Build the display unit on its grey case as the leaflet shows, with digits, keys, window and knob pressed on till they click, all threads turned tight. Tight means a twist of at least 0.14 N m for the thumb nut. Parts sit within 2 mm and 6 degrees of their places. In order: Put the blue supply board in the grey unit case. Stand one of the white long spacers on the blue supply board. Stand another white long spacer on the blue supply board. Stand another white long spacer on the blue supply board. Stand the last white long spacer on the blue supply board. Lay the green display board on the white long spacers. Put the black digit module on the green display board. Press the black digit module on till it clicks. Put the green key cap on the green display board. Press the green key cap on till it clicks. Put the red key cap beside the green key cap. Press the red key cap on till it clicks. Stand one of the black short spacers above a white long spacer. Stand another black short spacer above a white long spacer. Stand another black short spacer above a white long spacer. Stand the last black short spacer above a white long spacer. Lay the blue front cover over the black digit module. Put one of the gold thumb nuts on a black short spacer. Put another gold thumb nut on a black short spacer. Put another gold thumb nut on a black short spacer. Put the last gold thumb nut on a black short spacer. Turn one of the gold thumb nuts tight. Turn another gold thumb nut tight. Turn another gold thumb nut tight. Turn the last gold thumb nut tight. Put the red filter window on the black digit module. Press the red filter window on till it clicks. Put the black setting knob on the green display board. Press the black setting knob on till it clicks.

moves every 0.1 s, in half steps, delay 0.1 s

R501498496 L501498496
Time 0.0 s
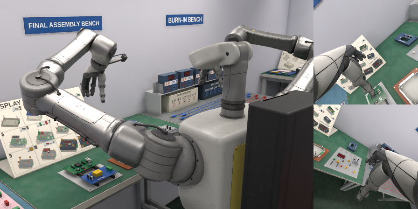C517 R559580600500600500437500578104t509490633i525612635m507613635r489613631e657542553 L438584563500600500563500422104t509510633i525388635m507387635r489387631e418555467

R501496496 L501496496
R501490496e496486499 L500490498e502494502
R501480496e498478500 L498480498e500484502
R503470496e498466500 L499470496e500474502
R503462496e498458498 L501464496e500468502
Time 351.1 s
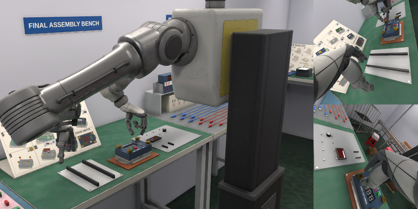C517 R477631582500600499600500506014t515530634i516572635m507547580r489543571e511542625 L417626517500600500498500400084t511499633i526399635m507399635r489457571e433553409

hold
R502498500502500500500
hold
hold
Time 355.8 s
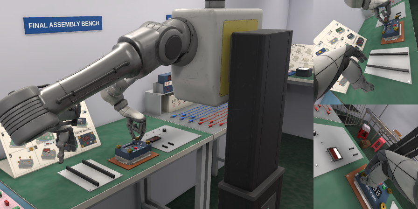C517 R477636582500600501595500470005t516535634i517564635m507547572r489545563e514546626 L417626517500600500498500400084t511499633i526399635m507399635r489457571e433553409

R502498500498614502500t501514496m500501497r500501498
R504498501500612502500t501514496
R504500501498608500500t501514496m500501498r500501499e587506549
R504500501498590502500t501514496
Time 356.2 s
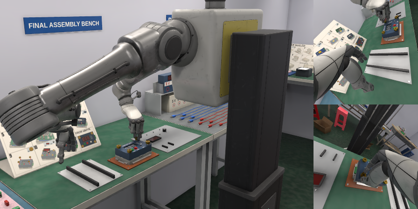C517 R476636582500600501545501411005t516535634i517564635m507548568r489546560e529549637 L417626517500600500498500400084t511499633i526399635m507399635r489457571e433553409

R504498501498566502500t501511497i502491497
R504498501498528502500t500503499i500497499m500500501
R504498501498486502500t500499500i499500500
R502498500500442502500i500500499
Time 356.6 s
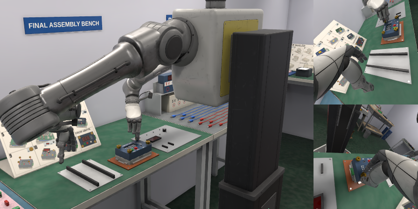C517 R476636582500600500511500401006t516534634i517566636m507549568r489547560e541549643 L417626517500600500498500400084t511499633i526399635m507399635r489457571e433553408

R502498500502410500500t500499500e421494461
R502498498502390500500t500499500i500500499
R502498498500384500500t500497500i500501500
R504498501500382498500t500496500i500502500e411488439
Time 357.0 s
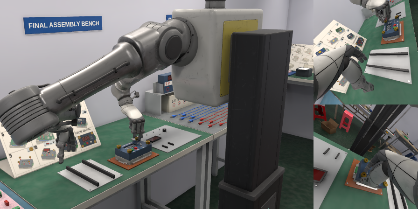C517 R476636582499600500568500427009t516533634i517567635m507549568r489547560e528548636 L416626517500600500498500400084t511499633i526399635m507399635r489457571e433553409

R504498501502382500500t500498500
R504498501504382501500i500502500m500499503r500498503
R504500501504386501500t501502500i500499500m500498512r500497511e441480452
R502500500502406500500t501505500i500496500
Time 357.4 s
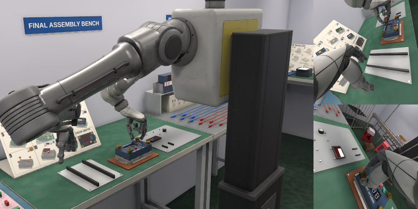C517 R477636582500600499600500501012t515530634i517570635m507548571r489545562e513546626 L417626517500600500498500400084t511499633i526399635m507399635r489457571e433553409

R502498500502432500500
R502498500502478500500t501504500i500496500
R504498501502522500500t500501500i500498500
R504498501500566500500t500507498i501493498m500500498r500500499
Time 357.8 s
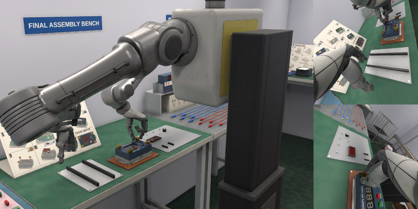C517 R477636582500600500594500535007t516534634i517567636m507547580r489544571e508543621 L417626517500600500498500400084t511499633i526399635m507399635r489457571e433553409

R502498500500596500500t501512496i502488496m500500496r500500497
R502498500500610500500t501514496i502487496e545518536
R502498500500612500500t501514496i502487496m500500496r500500497
R502498500498612500500t501514496m500500497r500500497e567514550
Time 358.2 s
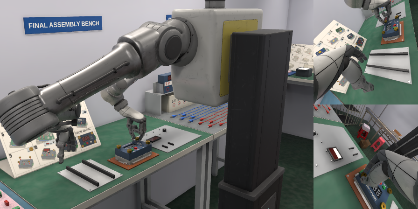C517 R477636582500600501595500470004t516535634i517565635m507547577r489544568e514546626 L417626517500600500498500400084t511499633i526399635m507399635r489457571e433553409

R502498500498614502500t501514496m500500497r500500497
R502498500498614502500t501514496m500500497r500501497e586508555
R504498501498608502500t501514496m500500497r500501497
R504498501498592502500t501514496m500500497r500501497
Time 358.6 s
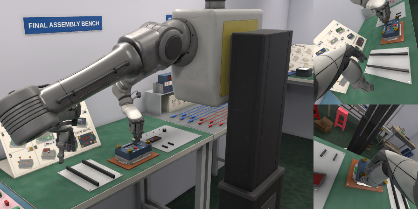C517 R476636582500600501545501411004t516535634i517565635m507547573r489544564e529549637 L417626517500600500498500400084t511499633i526399635m507399635r489457571e433553409

R502498500498568502500t501510497i502490497
R502498498498526502500t500503499i500497499m500500501r500500501
R502498498500486502500t500499500i500501500
R502498498500442500500e447496475
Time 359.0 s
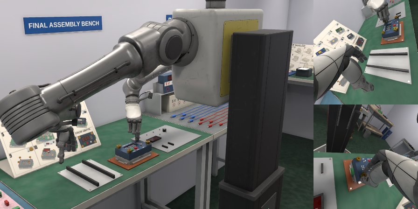C517 R476636582500600500511500401006t516534634i517565635m507547571r489545563e541549643 L417626517500600500498500400084t511499633i526399635m507399635r489457571e433553408

R502498500500410500500i500501500
R502496500500390500500t500499500e405490448
R502498498500384500500t500497500i500502500
R502496498502382500500
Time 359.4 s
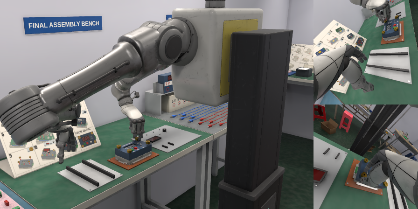C517 R476636582499600499575500434009t516532634i517568636m507547572r489545564e524548633 L416626517500600500498500400084t511499633i526399635m507399635r489457571e433553409

R504498501502382500500i500503500m500500501r500499501e420484442
R504498501504382501500i499502500m500500502r500499504
R504500501504384501500t500502500i499497500m499500508r500499507
R504500501502404498500t501505500i500495500
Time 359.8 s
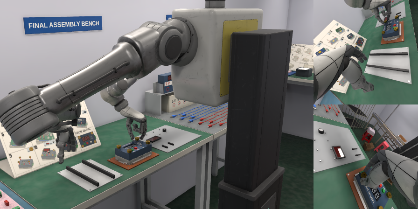C517 R477636582499600499599501511011t515531634i516570636m507547575r489544568e511545624 L417626517500600500498500400084t511499633i526399635m507399635r489457571e433553409

R504500501502434498500i501494500
R504498501502480500500t501505500i501496500
R502498500502522500500t500504499i500496499e500500500
R502498500500564500500t501509497i501490496m500500497r500500498
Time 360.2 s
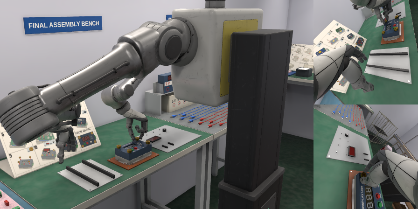C517 R477636582500600500594500534007t516534635i517566636m506547580r489544571e508544621 L417626517500600500498500400084t511499633i526399635m507399635r489457571e433553409

R502498500500594500500t501514495i502486494r500500497
R502498502500610500500t501514495m500500496r500500497e546518538
R502498500500614500500t501515496i502487496m500500497r500500497
R502496500500614502500t501514496m500500497r500500497e567514550
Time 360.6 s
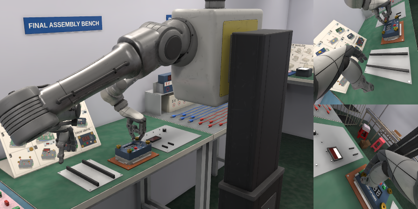C517 R476636582500600501595500470005t516535634i517564635m507547577r489544568e514547626 L417626517500600500498500400084t511499633i526399635m507399635r489457571e433553409

R502496500498614502500t501514496m500500497r500500497
R504496501498612502500t501514496m500500497r500501497e585510553
R504498501498606502500t501514496m500500497r500501497
R504498501498592502500t501514496m500500497r500501497
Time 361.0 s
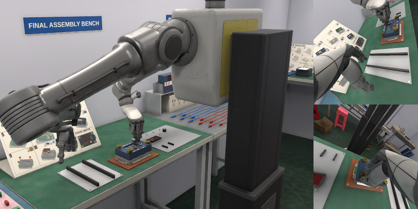C517 R476636582500600501545501411005t516535634i517564635m507548573r489544564e529549637 L417626517500600500498500400084t511499633i526399635m507399635r489457571e433553409

R504498501498570502500t501514496m500500497e560502528
R504498501498540502500t501514496m500500497r500501498
Rt501514496m500501497
Rt501514496r500501499
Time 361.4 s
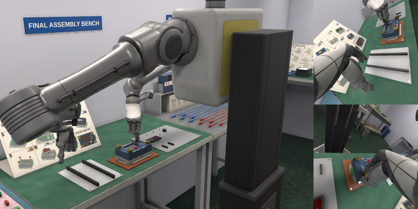C517 R476636582500600500505500400005t516535634i517564635m507548569r489546560e542549643 L417626517500600500498500400084t511499633i526399635m507399635r489457571e433553409

Rt501514496
R504498501500498500500t501511497i502490497
R504496501500488500500t500504499i500497499
R504496501500472500500t500499500i499500500
R504498499500440500500i500500499
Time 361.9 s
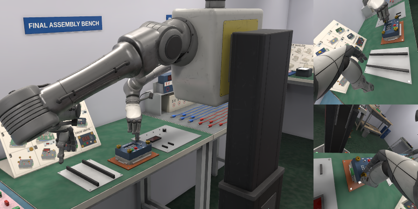C517 R476636582500600500511500401007t516534634i517566636m507549568r489546560e540549642 L417626517500600500498500400084t511499633i526399635m507399635r489457571e433553409

R502498498502410500500t500499500i500500499
R500496500502392500500t500499500i500500499e403490447
R502496500502384500500t500498500i500502500
R502496500502382500500t500497500i500503501e409484440
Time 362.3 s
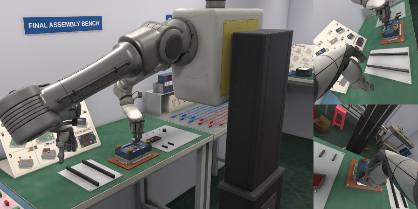C517 R477636582499600500560500420009t516532634i517567635m507549568r489546560e528549636 L417626517500600500498500400084t511499633i526399635m507399635r489457571e433553409

R504498501502380498500t500499500i500503501m500499502r500499501
R504500501502382498500i500502500m500501504r500498505
R504500499502386500500t501503500i500497500m500499512r500497511e445482454
R504500501502406500500t501505500i500494500
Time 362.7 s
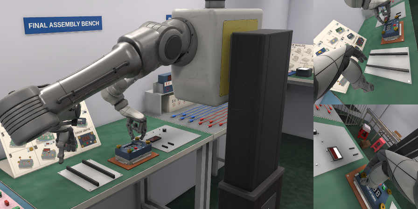C517 R477636582500600499600500501012t515531634i517570636m507549571r489544564e511545624 L417626517500600500498500400084t511499633i526399635m507399635r489457571e433553409

R502498500502434500500t501505500
R502500500502478500500t500501499i500498499
R502498500502522500500t500506498i501493497m500500499r500501499
R504498501502566500500t501511497i502488496m500500496r500500497
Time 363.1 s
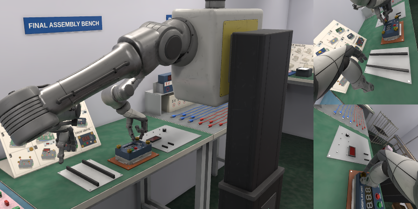C517 R477636582500600499593500537007t516533634i516567636m507547580r489543571e508543621 L417626517500600500498500400084t511499633i526399635m507399635r489457571e433553409

R502498500500596500500t501514496i502486496
R502498502500610500500t501514496i502488496m500500497r500500497e543516535
R502498502500614500500t501515496i502488496m500500497r500500497
R502498500498614502500t501514496m500500497r500500497
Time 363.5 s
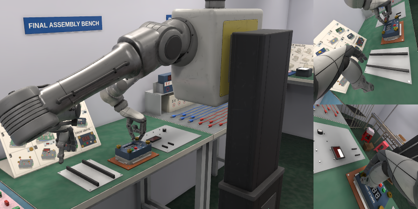C517 R477636582500600500598500479005t516534634i517564635m507548576r489543568e514547626 L417626517500600500498500400084t511499633i526399635m507399635r489457571e433553409

R502498500498614502500t501514496m500500497r500501497e578512554
R504498501498612502500t501514496m500500497r500501497
R504498501498606500500t501514496m500500497r500501497
R504498501498590502500t501514496m500500497r500501497
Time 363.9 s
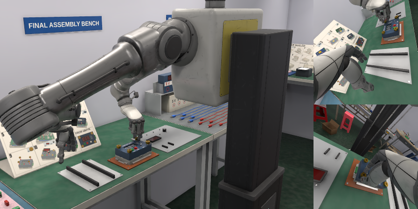C517 R476636582500600501545500411005t516534634i517564635m507548572r489544563e534549639 L417626517500600500498500400084t511499633i526399635m507399635r489457571e433553409

R504498501498568502500t501511497i502491497r500501499e558500528
R504498501498528502500t500504499i500497499m500500501r500500501
R504498501500486500500t500499500i499500500m500500502r500499502
R502498498500442500500
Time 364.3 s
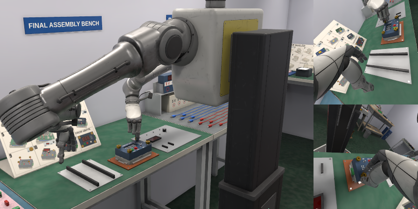C517 R476636582500600500510500400006t516535634i517565635m507548570r489545562e541549643 L417626517500600500498500400084t511499633i526399635m507399635r489457571e433553408

R502496498500410500500t500499500i500500499
R502496500500392502500t500499500e409492450
R502498500500384500500t500498500i500502500
R502498500502382500500t500497500
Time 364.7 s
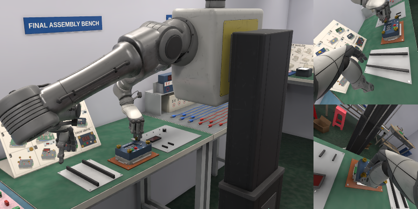C517 R476636582499600499568500427009t516532634i517567635m507548572r489544563e524548633 L417626517500600500498500400084t511499633i526399635m507399635r489457571e433553409

R504498499502382500500t500499500i500502500e420484442
R504498501502382500500i500502500m500500502r500500504
R504498501504386501500t501502500i500499500m499499508r500499508
R504500501504406501500t501505500i500497500
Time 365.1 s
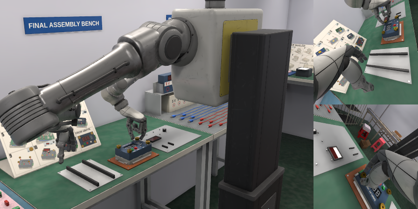C517 R477636582499600499600500491011t515531634i517569635m507548572r489544564e513546626 L417626517500600500498500400084t511499633i526399635m507399635r489457571e433553409

R504500501502434500500t501505500i500496500
R504500501502478500500t500502500i500496500
R502498500502522500500t500503499i500498499
R502498500500566500500t501509498i501493498m500500498r500501498e514508512
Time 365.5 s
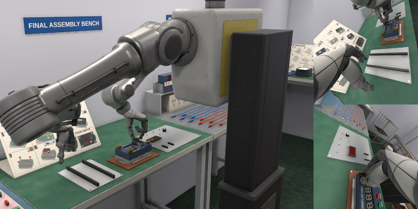C517 R477636582500600500593500537007t516533635i517567636m506547580r489543571e509544622 L417626517500600500498500400084t511499633i526399635m507399635r489457571e433553409

R502498500500596500500t501514496i501489496m500500496r500500497
R502498500500610500500t501514496i502488496r500500497
R502498500498614500500t501514496i502487496m500500497r500500497e558518544
R504498501498614500500t501514496m500500497r500500497
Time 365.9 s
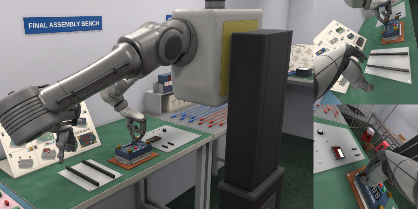C517 R476636582500600501598500479005t516535634i517565635m506547576r489543568e515547626 L417626517500600500498500400084t511499633i526399635m507399635r489457571e433553409

R504498501498614500500t501514496m500500497r500500497
R502498500500612502500t501514496i502488496m500500497r500501497e585510553
R502498500500606502500t501515495m500500497r500501497
R504498501498590502500t501514496m500500497r500501497
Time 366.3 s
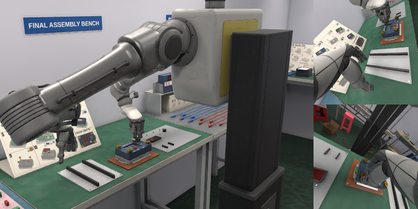C517 R476636582500600501554501416005t516535634i517564635m507547573r489544565e530549637 L417626517500600500498500400084t511499633i526399635m507399635r489457571e433553409

R504498501498568502500t501511497i501491497
R504498501498528502500t500504499i500497499m500500501r500500501
R504498499498486502500t500499500i500500499m500500502e487496496
R502498498500442502500i501500500
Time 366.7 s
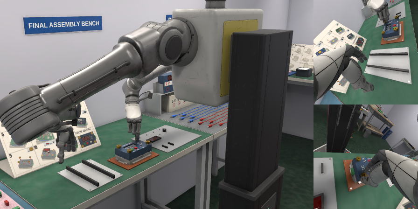C517 R476636582500600500510500400005t516535634i517565635m507547571r489545562e541550642 L417626517500600500498500400084t511499633i526399635m507399635r489457571e433553408

R502498498500412500500t500499500i500501500
R502496500500392500500t500499500
R502496500500384500500t500498500i500502500e404488442
R502498498502382500500t500498500i500502500
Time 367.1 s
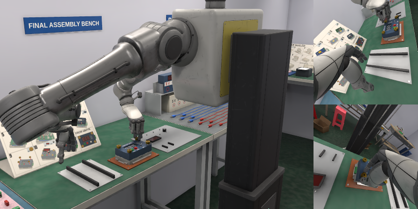C517 R477636582499600499568500427008t516533634i517567635m507547572r489545563e524549633 L417626517500600500498500400084t511499633i526399635m507399635r489457571e433553409

R504498499504382501500m500500501r500499501
R504500499504380501500i499501500m500500502r500499504e432484446
R504500501502386500500t501503500i499500500m500500508r500499508
R502500500502406498500t501506500i500496500
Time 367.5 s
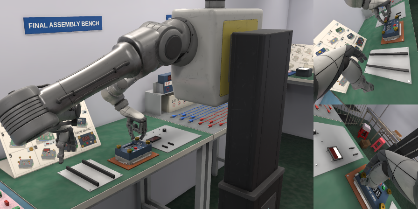C517 R477636582499600499600501491011t515531634i517569635m507547573r489544565e514546626 L417626517500600500498500400084t511499633i526399635m507399635r489457571e433553409

R502500500502434500500i500496500m500500505
R504498501502478500500t500500499i500496500
R504498501502522500500t500504499i500498499
R502498500502564500500t501510497i501493497m500500498r500500498e516508513
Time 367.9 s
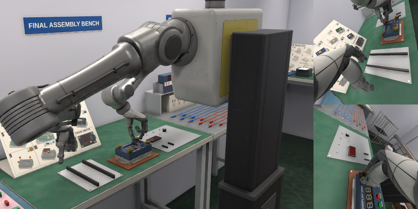C517 R477636582500600499593500537007t516533635i517567636m507547580r489543572e509544621 L417626517500600500498500400084t511499633i526399635m507399635r489457571e433553409

R502498500500594500500t502516495i502489496m500500496r500500497
R502498500500610500500t502516495i502488496r500500497
R502498500498614500500t501515496m500500497r500500497e556516544
R504498501498614502500t501514496m500500497r500500497
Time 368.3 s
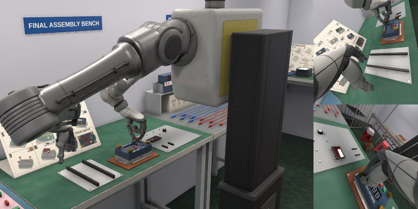C517 R476636582500600501595500470004t516536634i517565635m507547577r489543568e517548629 L417626517500600500498500400084t511499633i526399635m507399635r489457571e433553409

R504498501500614502500t501514496m500500497r500500497
R504498501500612500500t501514496m500500497r500501497e587510553
R502498500498606502500t501514496m500500497r500501497
R502498500498590502500t501514496m500500497r500501497
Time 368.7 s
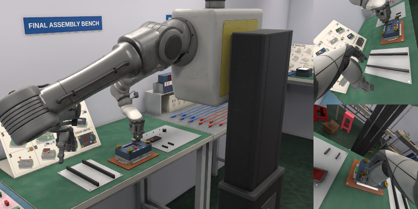C517 R476636582501600501545501411004t516536634i517565635m507547573r489544564e534550639 L417626517500600500498500400084t511499633i526399635m507399635r489457571e433553409

R504498501498570502500t501514496m500500497r500501497
R504498501498542502500t501514496m500500497e536500516
Rt501514496m500501497r500501498
Rt501514496r500502499
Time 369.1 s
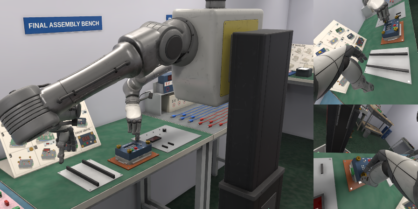C517 R476636582500600500505500400004t516536634i517566635m507548569r489545561e542550643 L417626517500600500498500400084t511499633i526399635m507399635r489457571e433553409

Rt501511496i501490497
R502498498500498502500t500507498i500494498
R502498498500488500500t500502499i500498499r500499500
R502498498500470500500t500500501i501500500
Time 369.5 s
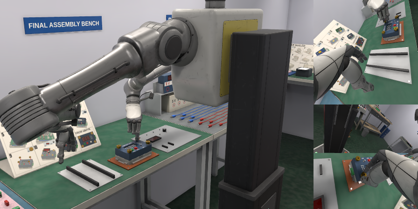C517 R476636582500600500505500400005t516536634i517566635m507548568r489547560e543550643 L417626517500600500498500400084t511499633i526399635m507399635r489457571e433553409

R502498500500438500500t500499500i500501500
R502496500500410500500
R502496498500392500500i500501500e407490450
R502498498502384500500t500499500i501501500
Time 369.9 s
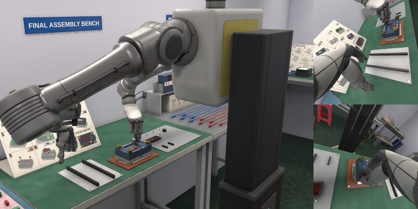C517 R476636582499600499543500410008t516534635i517568635m507548568r489546560e533550638 L417626517500600500498500400084t511499633i526399635m507399635r489457571e433553409

R504498501502382500500
R504498501502382498500t500498500i500501500m500500501r500500501e422484443
R504498501502382498500t500498500i499500500m500499502r500499502
R504500501504386501500t501503500i499501501m500499512r500497511e443478454
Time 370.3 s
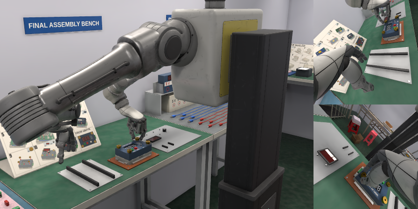C517 R477636582499600499596500471010t516532634i518569635m507548568r489546560e517548628 L417626517500600500498500400084t511499633i526399635m507399635r489457571e433553409

R504500501504406501500t501506500i499497500
R504500501502434500500i500495500
R504500501502478500500t500500499i500494500
R504498501502522500500t501505498i501497499
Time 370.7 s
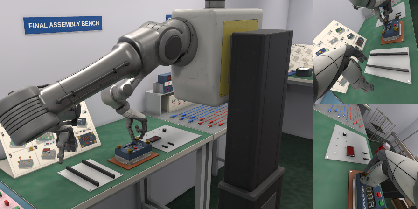C517 R477636582500600499593500538007t516534635i516567636m507547580r489543571e508544621 L417626516500600500498500400084t511499633i526399635m507399635r489457571e433553409

R504498501500566500500t501511497i501492497m500500498r500501498
R502498500500596500500t502517496i502488496m500500496r500500497
R502498500500610500500t502516495i502488496r500500497e545516536
R502498502498614500500t502516495m500500497r500500497
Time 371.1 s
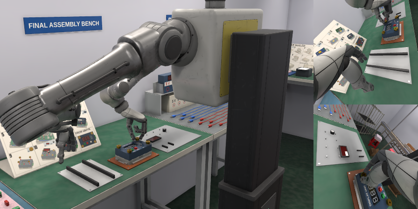C517 R477636582500600500600500499005t516535634i517565635m507548578r489544569e512547624 L417626517500600500498500400084t511499633i526399635m507399635r489457571e433553409

R504498501498614502500t502515495i502488496m500500497r500500497
R504498501498614502500t501514496m500500497r500500497e578514554
R504498501498612500500t501514496m500500497r500501497
R504498501498608500500t501515495m500500497r500501497
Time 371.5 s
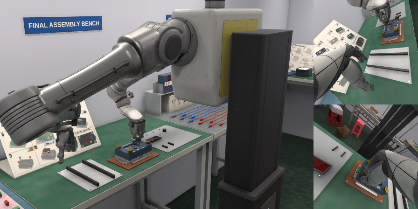C517 R476636582500600500569500428004t516536634i517565635m507548574r489543566e526549634 L417626517500600500498500400084t511499633i526399635m507399635r489457571e433553409

R504498501500590502500t501515495m500500497r500501497e579504539
R504498501498568502500t501511497i501491497
R504498499498528502500t500504499i500497499m500500501r500500501
R502498498498486502500t500499500i500500499m500500502
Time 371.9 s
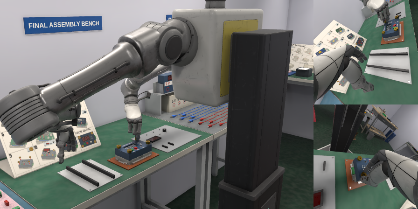C517 R476636582500600501512500401004t516536634i517566635m507548570r489545562e541550642 L417626517500600500498500400084t511499633i526399635m507399635r489457571e433553408

R502498498500442502500i500501500
R502498498500410500500t500499500e419492460
R502496498502392500500i500501500
R502496500502384500500t500498500i500502500
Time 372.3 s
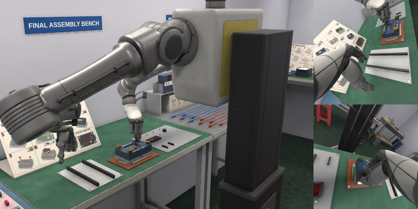C517 R477636582499600500543500410008t516534635i517568635m507548572r489544564e533550639 L417626517500600500498500400084t511499633i526399635m507399635r489457571e433553409

R504498501502382500500e411490441
R504500501502380498500t500497500m500500502r500499503
R504498501502382498500m500498504r500499505e430482446
R504500501502386500500t500503500i499500500m499499508r500499507
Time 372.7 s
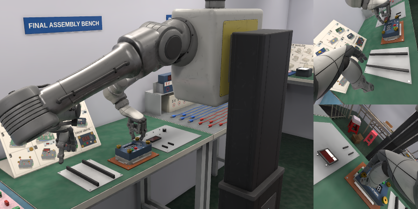C517 R477636582499600499596500471011t515531635i517570635m507548573r489544564e517548628 L417626517500600500498500400084t511499633i526399635m507399635r489457571e433553409

R502500500502404500500t501506500i500496500
R502500500502434500500t501506500i500496500
R504498501502478500500t500501500i500496500
R504498501502522500500t501504499
